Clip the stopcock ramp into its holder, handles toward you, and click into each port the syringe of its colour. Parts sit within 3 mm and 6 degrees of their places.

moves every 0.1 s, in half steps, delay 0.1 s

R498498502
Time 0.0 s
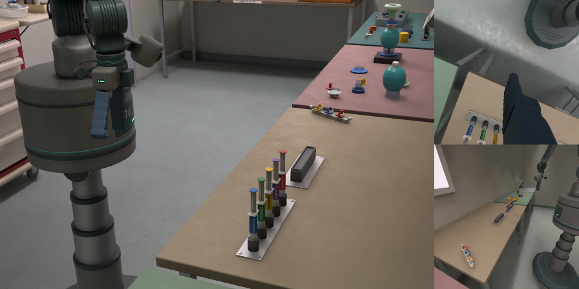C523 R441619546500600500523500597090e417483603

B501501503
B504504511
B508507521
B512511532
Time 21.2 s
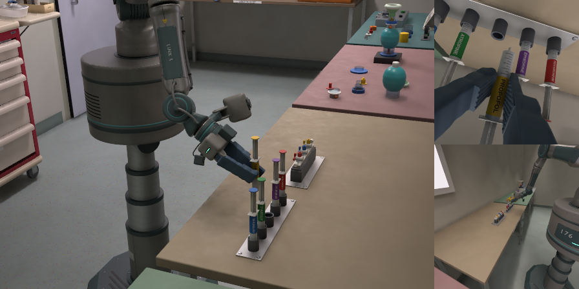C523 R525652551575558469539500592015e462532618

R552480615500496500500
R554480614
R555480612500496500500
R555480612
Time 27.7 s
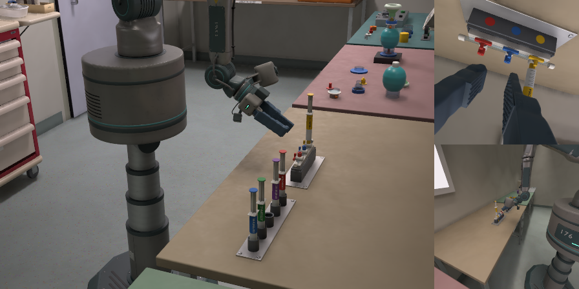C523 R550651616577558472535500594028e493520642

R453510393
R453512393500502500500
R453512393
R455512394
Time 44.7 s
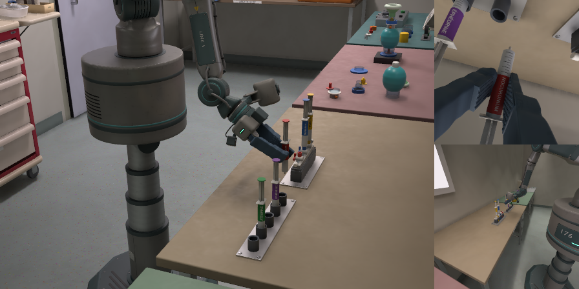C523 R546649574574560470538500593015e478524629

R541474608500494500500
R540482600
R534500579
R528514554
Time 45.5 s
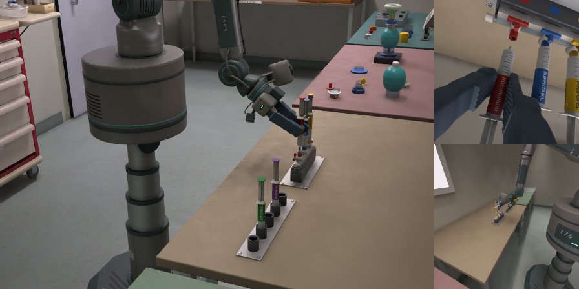C523 R560647604575560472535500594015e492518643

hold
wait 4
R496498500
hold
hold
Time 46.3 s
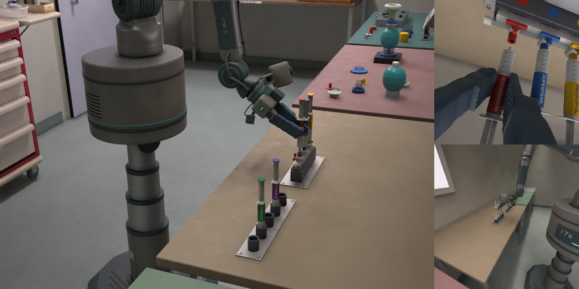C523 R559648604575560472535500594015e492518643

hold
R498498500498500500500
R498504500
R498508502498500498500
R498508502
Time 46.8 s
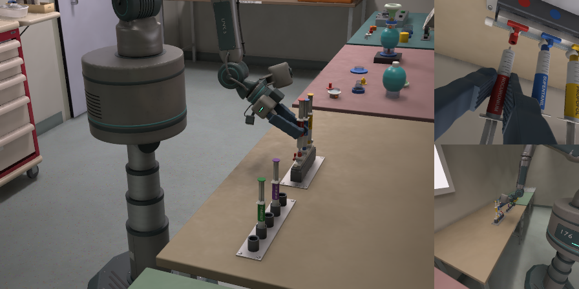C523 R559648604575560472535501594015e492519643

R498508502
R498508500
R498508500
R498510500
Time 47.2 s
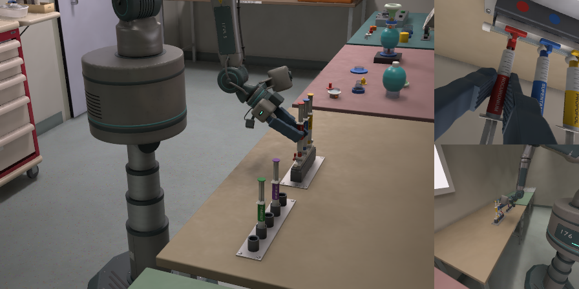C523 R559651604575559472535500594015e493521642

R498510500
R498510500
R498514500
R498520500
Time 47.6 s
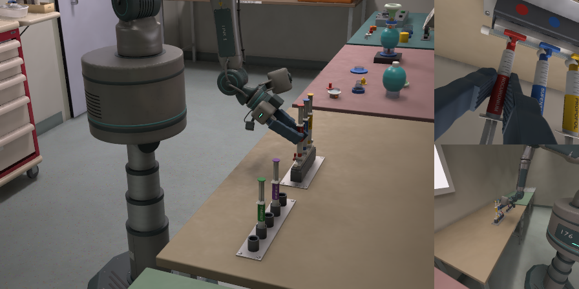C523 R559652604576559472535501594015e494523641

R500522498
R500528498
R500532498
R500500498500500500500
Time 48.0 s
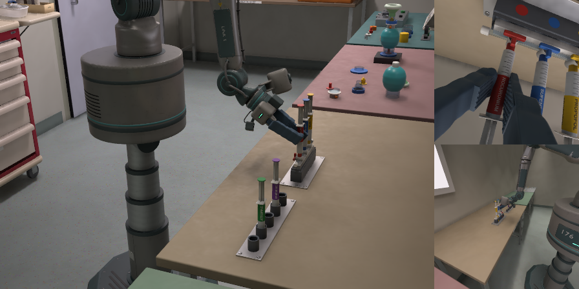C523 R559652604576559472535501594014e494524641

R500500498502500502500
hold
hold
hold
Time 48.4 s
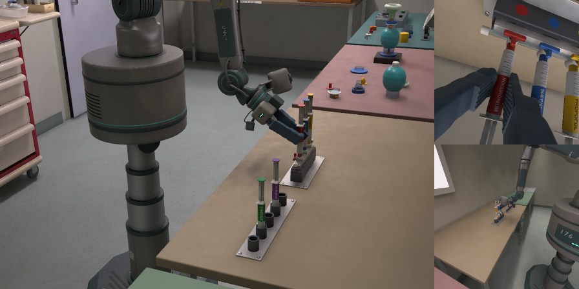C523 R559652604576559472534501594014e494523641

hold
R498498500
hold
hold
R498498500500500500513
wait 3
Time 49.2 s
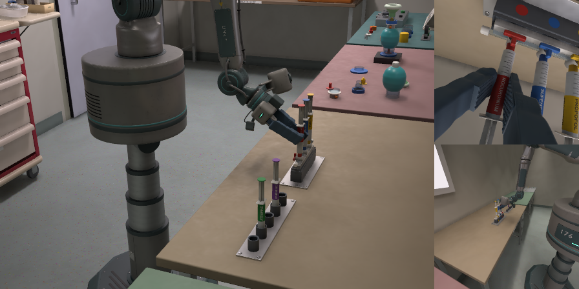C523 R559652604576559472534501594020e494523641

hold
hold
R488492502
R472482513
R447466524500502500527
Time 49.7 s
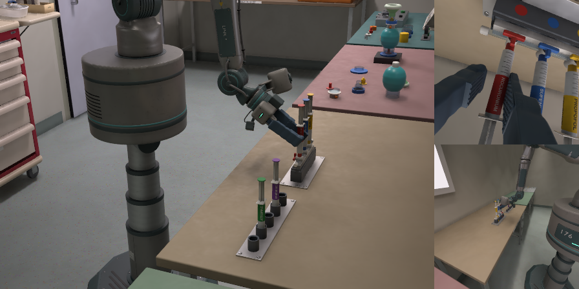C523 R559652604575559472534501594028e493522641

R419450534
R408444539
R413448535
R432458528
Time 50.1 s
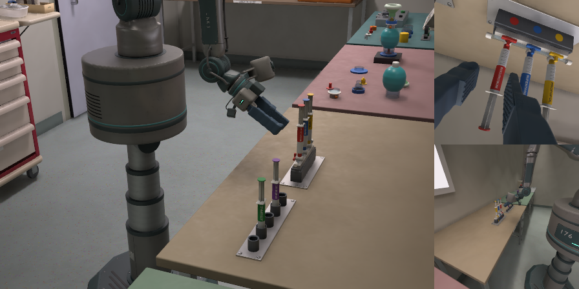C523 R546645610575559471535501594037e485511643

R455470519
R474484511
R489492507
hold
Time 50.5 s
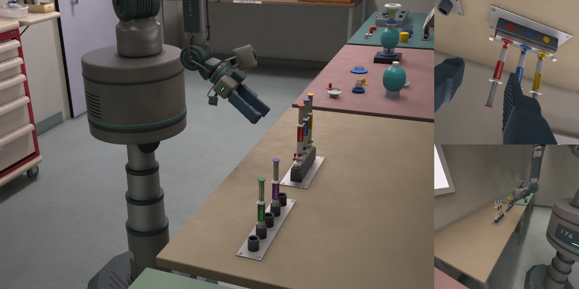C523 R533637615575559471535501594055e478504644

R498498502
hold
hold
hold
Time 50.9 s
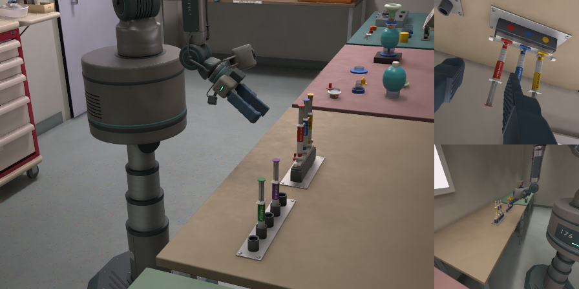C523 R533637615575559471535501594055e477504644

hold
hold
hold
hold
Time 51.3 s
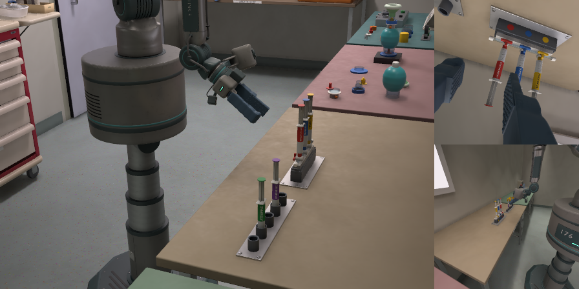C523 R533637615575559472535501594055e477504644

done
